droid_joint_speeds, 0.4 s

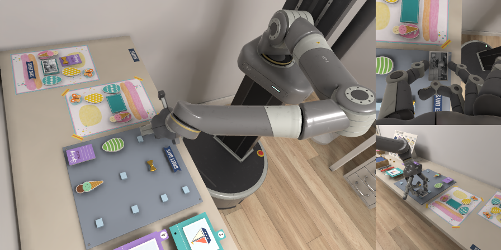R joints -56 82 -76 109 34 71 142, 515 -110 881, -20 -50 -84, -94 35 2, 44, tips 0 -34 176, 30 126 155, 0 33 179, -30 -25 119. Torso joints 789. Camera 916 242 1631, -52 -31 -80, -69 70 18

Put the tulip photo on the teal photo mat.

[0.38, -0.07, -0.03, -0.08, 0.04, -0.16, -0.26, 0.81, 0.000, 0.000, 0.000, 0.000, 0.000, 0.000, 0.000, 0.000, 0.000, 0.000, 0.000, 0.000, 0.000]
